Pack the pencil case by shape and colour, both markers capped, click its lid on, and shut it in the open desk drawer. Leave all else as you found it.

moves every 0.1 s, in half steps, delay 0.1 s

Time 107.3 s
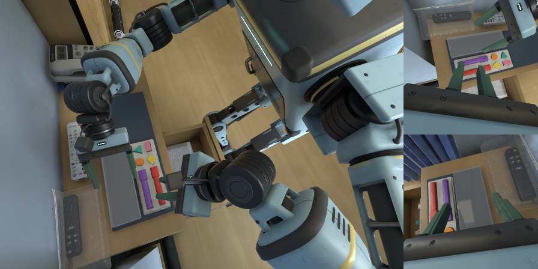C562 R466635284522573435405500468083e480602392 L495614277436577507511500599025e589573222

R498532499
R500524500
R503514499
R501508498
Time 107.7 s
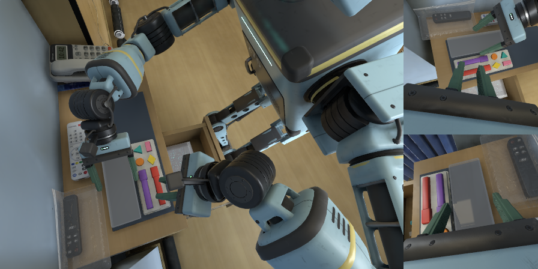C562 R466641284522573436405500468083e481605392 L495614277436577507511500599025e589573222

R500504500
hold
hold
hold
R500500500500500500485
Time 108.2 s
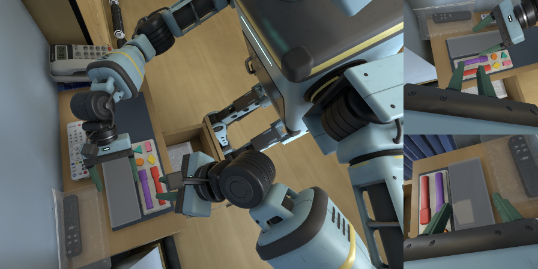C562 R466642284522573435405500468083e481606392 L495614277436577507511500599025e589573222

hold
hold
hold
R500488500
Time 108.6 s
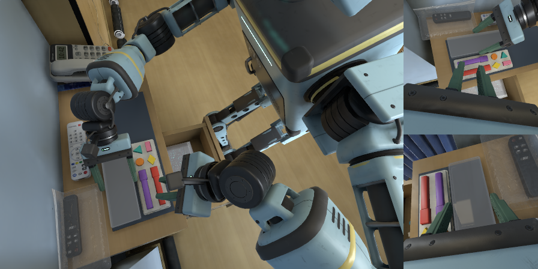C562 R466642284522573435405500468074e482606392 L495614277436577507511500599025e589573222

R500468500500500500493
R517458507500500500504
R544468519
R564484527
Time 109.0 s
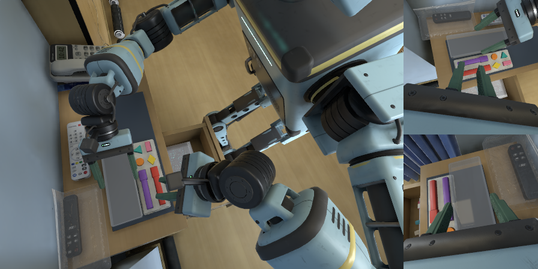C562 R469635285522573435405500468073e480604393 L495614277436577507511500599025e589573222

R576496530
R567504526499500497500
R545512517
R524514509
